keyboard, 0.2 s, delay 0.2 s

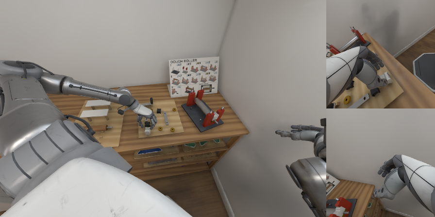R 465 381 241, -11 70 70, 99 1 15, 50, tips 13 18 134, 25 84 135, 6 84 136, -11 84 132. L -99 600 410, -1 98 -18, -100 0 4, 38, tips 14 -24 134, 25 -77 135, 7 -78 135, -12 -78 131. Base. Head 36 47. Camera 689, 0 73 68, 100 0 0

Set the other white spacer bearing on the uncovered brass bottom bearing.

R> x1 L> f14
